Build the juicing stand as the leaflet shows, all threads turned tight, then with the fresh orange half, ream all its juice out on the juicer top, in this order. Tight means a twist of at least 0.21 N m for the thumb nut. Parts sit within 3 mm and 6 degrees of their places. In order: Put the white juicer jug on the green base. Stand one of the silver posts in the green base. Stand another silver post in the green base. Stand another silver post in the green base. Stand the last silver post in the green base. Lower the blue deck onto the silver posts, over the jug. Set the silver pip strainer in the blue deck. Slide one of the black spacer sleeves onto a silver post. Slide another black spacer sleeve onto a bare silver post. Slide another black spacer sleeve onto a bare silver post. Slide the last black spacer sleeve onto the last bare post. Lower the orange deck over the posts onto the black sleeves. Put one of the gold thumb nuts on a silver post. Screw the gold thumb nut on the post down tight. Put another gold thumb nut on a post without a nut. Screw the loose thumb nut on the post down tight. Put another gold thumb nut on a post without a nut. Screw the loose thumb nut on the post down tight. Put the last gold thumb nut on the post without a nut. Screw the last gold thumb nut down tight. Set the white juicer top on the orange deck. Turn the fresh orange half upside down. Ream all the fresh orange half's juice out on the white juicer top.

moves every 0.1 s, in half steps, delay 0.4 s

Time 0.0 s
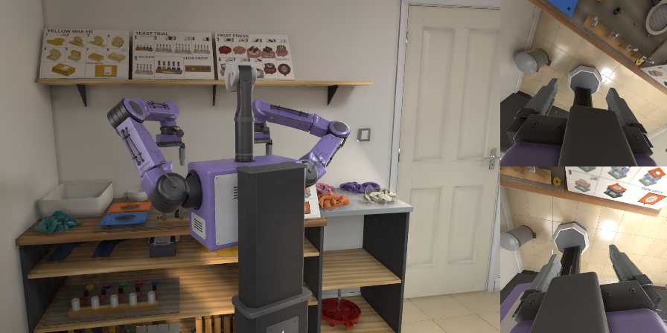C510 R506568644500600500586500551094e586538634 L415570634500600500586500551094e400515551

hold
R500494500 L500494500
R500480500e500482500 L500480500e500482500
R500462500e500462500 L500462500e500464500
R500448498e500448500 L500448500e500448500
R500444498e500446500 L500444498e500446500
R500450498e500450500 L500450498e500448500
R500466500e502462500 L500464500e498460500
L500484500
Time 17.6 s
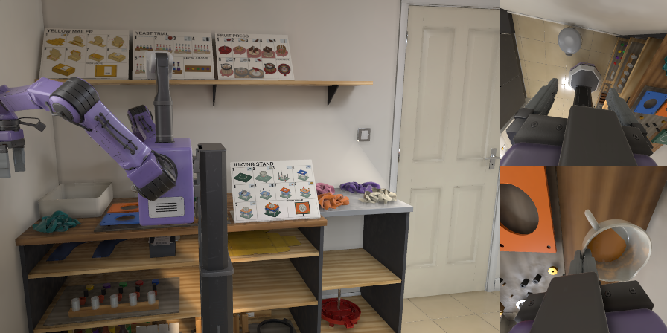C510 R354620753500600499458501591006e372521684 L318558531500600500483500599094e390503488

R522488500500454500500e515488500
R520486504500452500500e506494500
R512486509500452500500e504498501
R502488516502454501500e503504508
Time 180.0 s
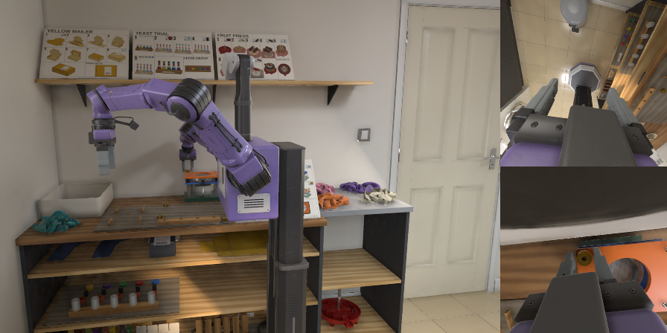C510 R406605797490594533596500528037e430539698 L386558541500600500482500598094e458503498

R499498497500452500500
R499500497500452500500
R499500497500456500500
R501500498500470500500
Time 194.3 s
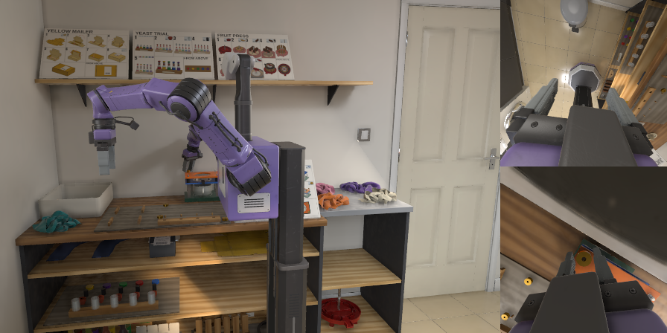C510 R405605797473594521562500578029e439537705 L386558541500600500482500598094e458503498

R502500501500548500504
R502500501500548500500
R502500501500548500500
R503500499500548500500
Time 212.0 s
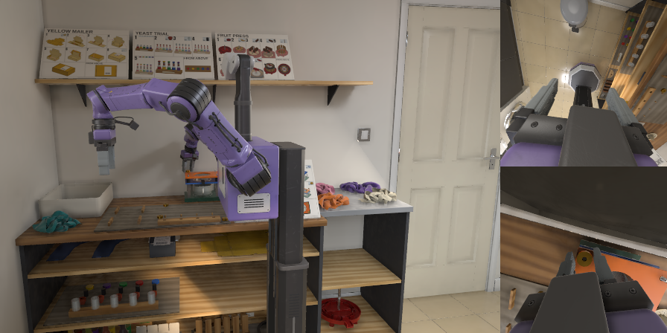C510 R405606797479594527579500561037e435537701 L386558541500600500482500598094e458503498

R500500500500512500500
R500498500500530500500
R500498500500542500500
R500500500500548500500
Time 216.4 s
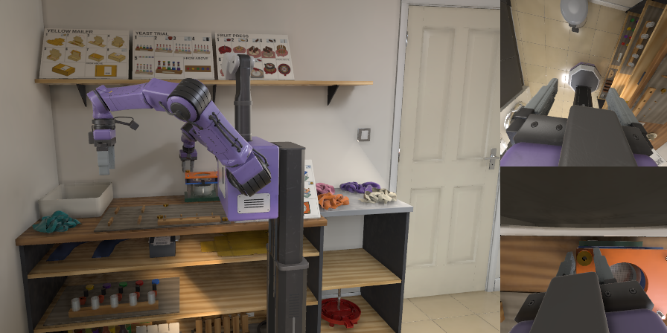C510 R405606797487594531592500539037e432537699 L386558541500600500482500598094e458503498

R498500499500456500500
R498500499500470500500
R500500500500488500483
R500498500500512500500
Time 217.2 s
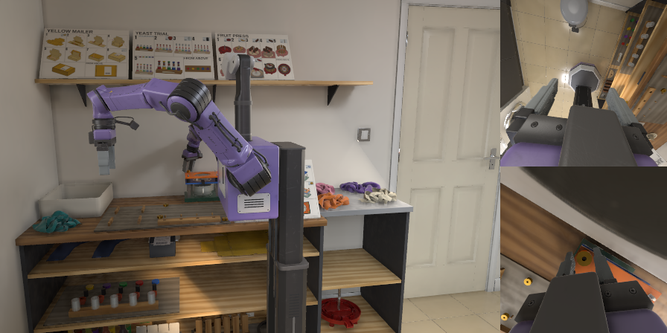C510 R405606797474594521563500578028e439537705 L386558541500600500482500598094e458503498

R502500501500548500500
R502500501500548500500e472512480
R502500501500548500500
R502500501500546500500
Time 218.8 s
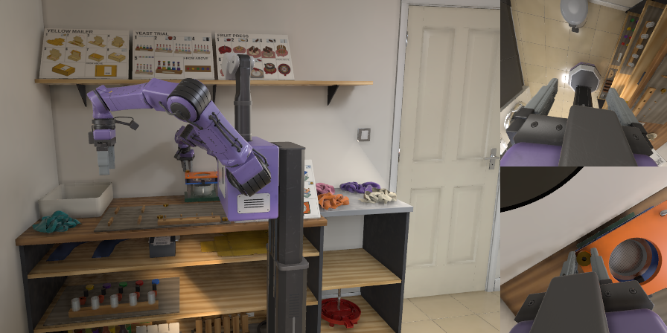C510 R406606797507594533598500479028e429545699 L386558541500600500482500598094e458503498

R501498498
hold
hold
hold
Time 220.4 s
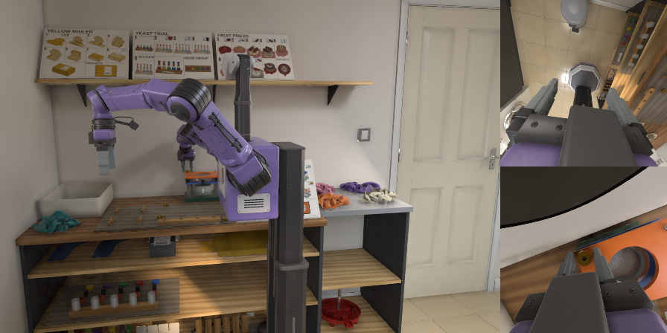C510 R406606797499594534600500503037e429541698 L386558541500600500482500598094e458503498

R500500500500452500500
R501500498500452500500
R499500497500452500500
R499500497500454500500
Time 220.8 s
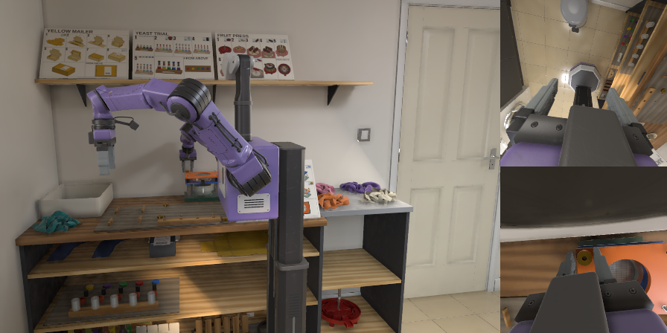C510 R405606797489594532595500531037e431538699 L386558541500600500482500598094e458503498

R498500499500454500500
R498498499500456500500
R500500500500468500500
R500500500500486500484
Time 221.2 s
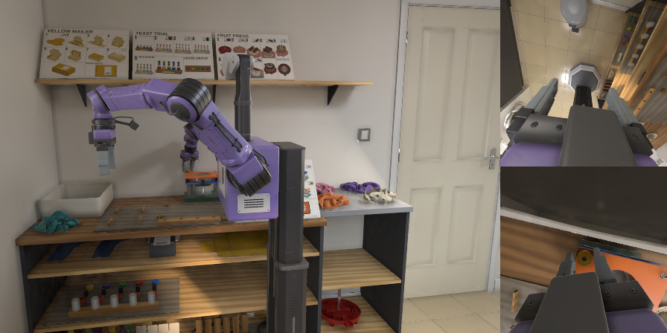C510 R405606797480594528581500558037e435536701 L386558541500600500482500598094e458503498

R500500500500512500500
R500498500500532500500
R500498500500544500500e471496477
R500498500500548500500
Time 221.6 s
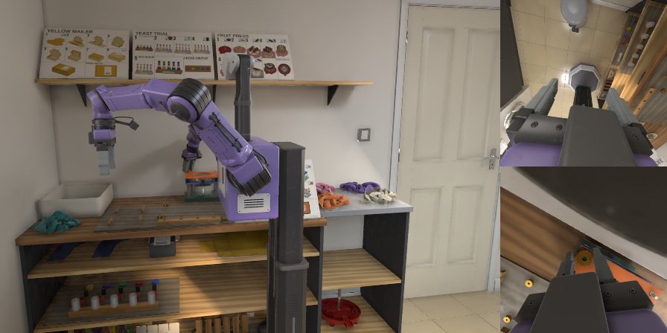C510 R405606797474594522564500577037e439537705 L386558541500600500482500598094e458503498

R502498501500548500504
R503498499502548501500
R503498499502548501500
R503498499500548500500
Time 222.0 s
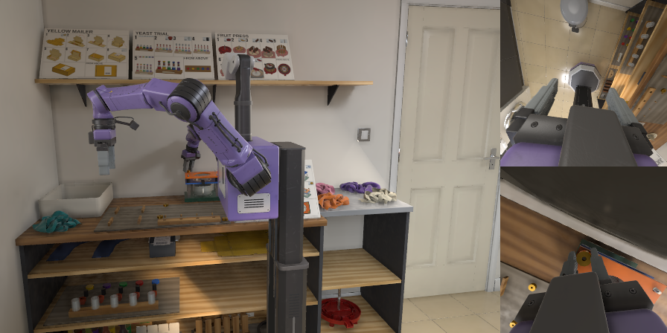C510 R405606797477594525573500568028e437537703 L386558541500600500482500598094e458503498

R502498501500548500500
R502498501500546500500
R503498499500546500500
R503498499500548500500
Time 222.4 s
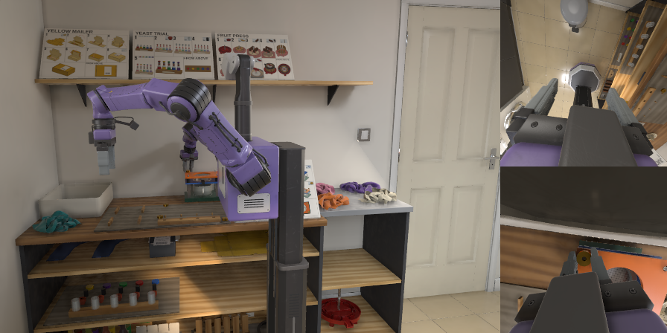C510 R405606797484594530588500547028e432537699 L386558541500600500482500598094e458503498

R503498499500548500500
R503498499502548501500
R503498499502548501500
R503498499500548500500
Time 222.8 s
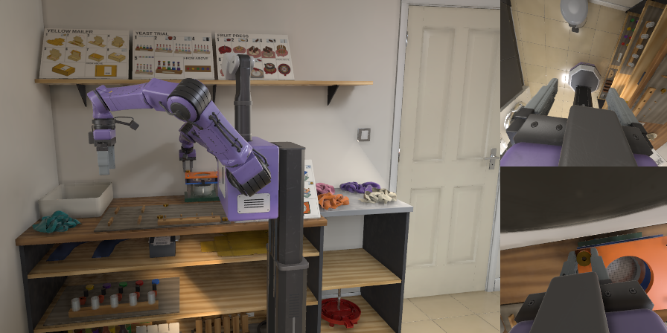C510 R406606797495594534599500516028e429540698 L386558541500600500482500598094e458503498

R503498499500548500500
R503498499500544500500
R503498499502530501500
hold
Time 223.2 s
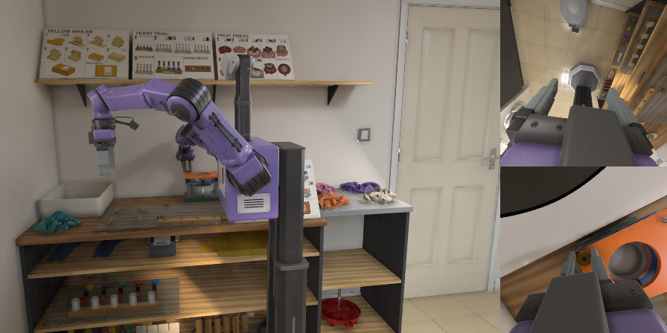C510 R406606797505594534599500486028e428543698 L386558541500600500482500598094e458503498

hold
R501498498500502500500
hold
hold
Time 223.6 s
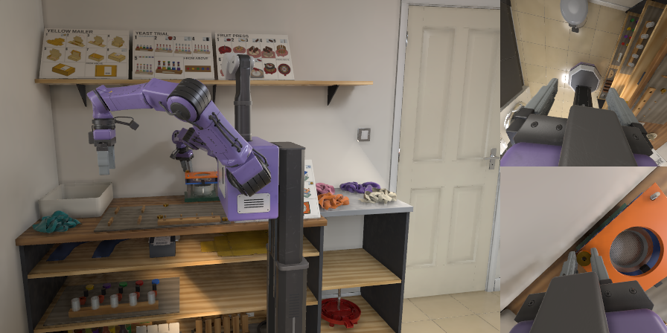C510 R406606797513594532593500462028e431548702 L386558541500600500482500598094e458503498

hold
R500498500500484500510
R498498499500468500509e482480482
R498498499500456500500
R498500499500452500500
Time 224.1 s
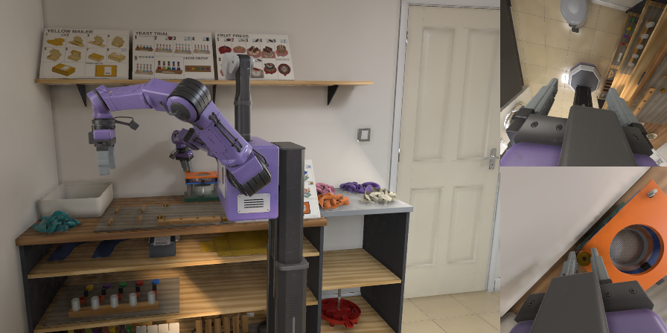C510 R407606797514594532591500459028e431549702 L386558541500600500482500598094e458503498

R498500499500452500500
R498500499500452500500
R500500500500452500500
R500500500500452500500
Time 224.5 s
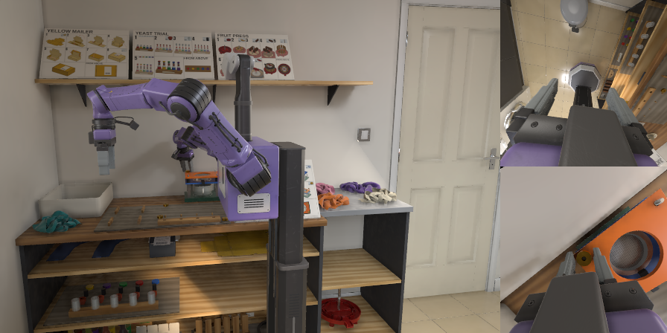C510 R406606797509594533596500473037e429546700 L386558541500600500482500598094e458503498

R498498499500452500500e506486500
R498498499500452500500
R498500499500452500500
R498500499500452500500
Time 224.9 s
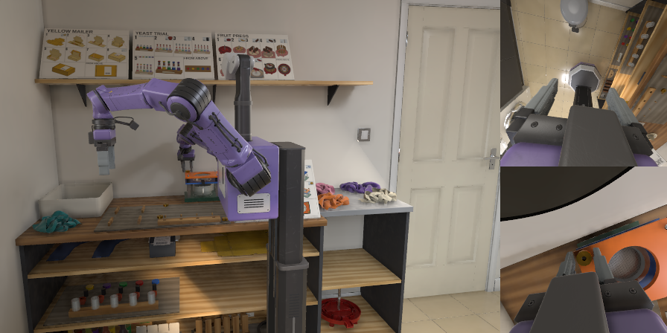C510 R406606797499594534600500503037e428541698 L386558541500600500482500598094e458503498

R498500499500454500500
R500500500500454500500
R499500497500452500500
R499500497500452500500
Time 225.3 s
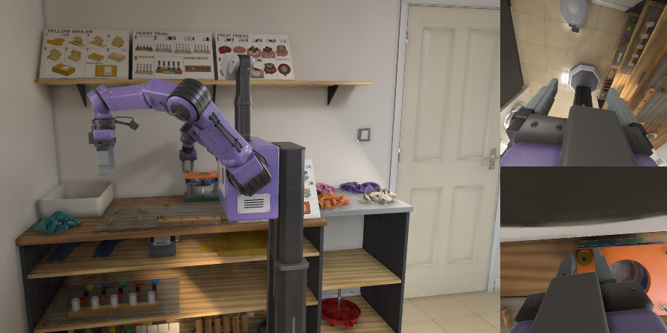C510 R406606797490594533596500528037e430538699 L386558541500600500482500598094e458503498

R499500497500452500500
R498500499500456500500
R501500498500470500500
R500500500500488500484
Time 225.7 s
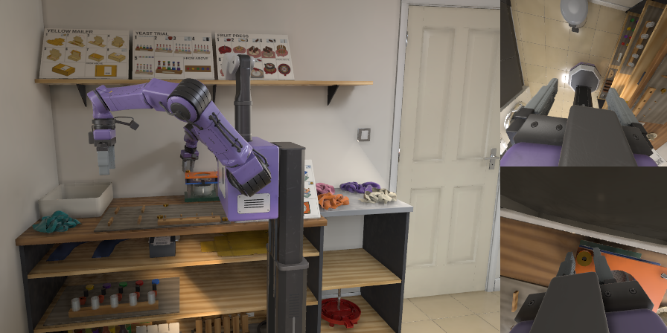C510 R405606797480594528582500558037e434537701 L386558541500600500482500598094e458503498

R500498500500512500500
R500498500500532500500
R500498500500544500500
R502498501500548500500
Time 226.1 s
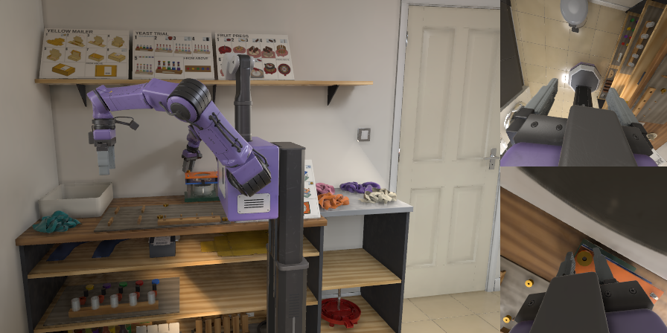C510 R405606796473594522564500577037e439537705 L386558541500600500482500598094e458503498

R502498501500548500500
R502498501500548500500
R502498501500548500500
R502498501500548500500e476514486
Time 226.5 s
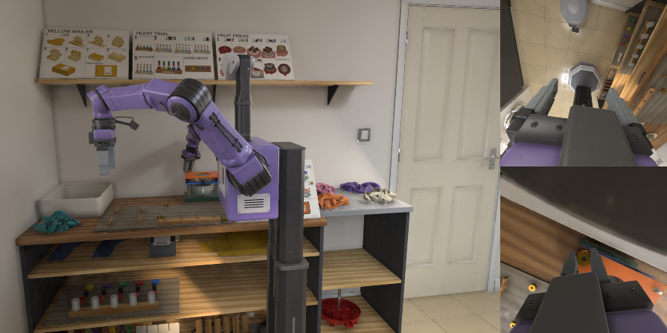C510 R405606797477594525573500568026e437536703 L386558541500600500482500598094e458503498

R503498499500546500500
R503498499500546500500
R503498499500548500500
R503498499500548500500
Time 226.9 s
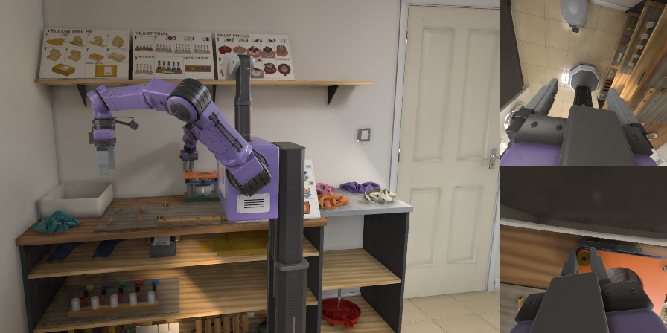C510 R406606797485594531590500543026e433537700 L386558541500600500482500598094e458503498

R503498499500548500500
R503498499500546500500
R503498499500548500500
R503498499500548500500
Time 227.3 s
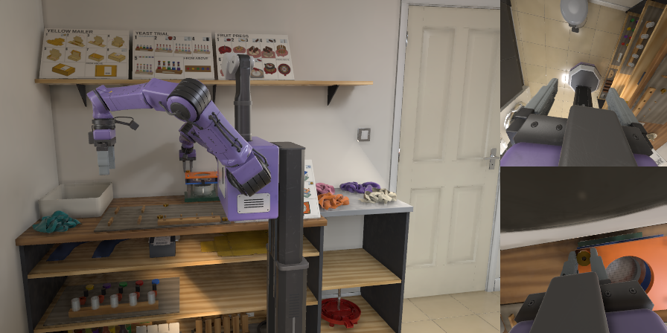C510 R406606797493594533598500519026e429540698 L386558541500600500482500598094e458503498

R503498499502548501500
R503498499503544499500
R503498499503530499500
R503498499500516500500
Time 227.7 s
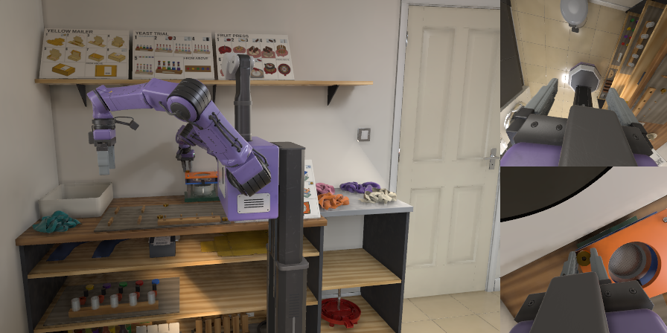C510 R406606797503594534600500490026e429544699 L386558541500600500482500598094e458503498

hold
hold
hold
R500498500500484500511
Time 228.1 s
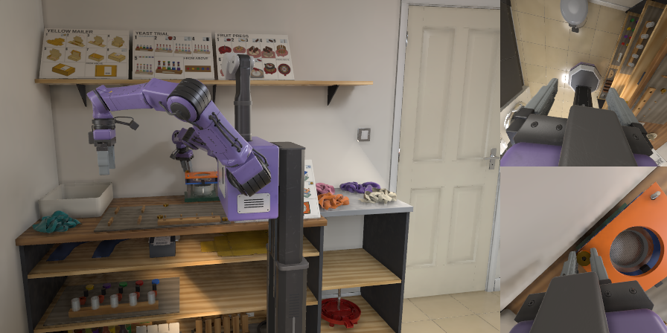C510 R406606797514594532592500461026e431548702 L386558541500600500482500598094e458503498

R498498499500468500500
R496498498500454500500e478472476
R498498499500452500500
R498498499500452500500
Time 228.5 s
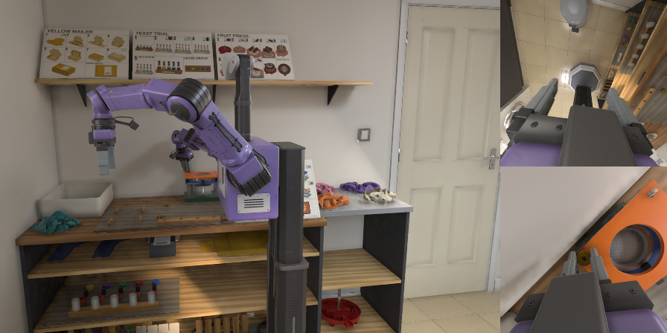C510 R407606797514594531591500459026e431549702 L386558541500600500482500598094e458503498

R497500501500452500500
R500500500500452500500
R500500500500452500500
R498498499500454500500
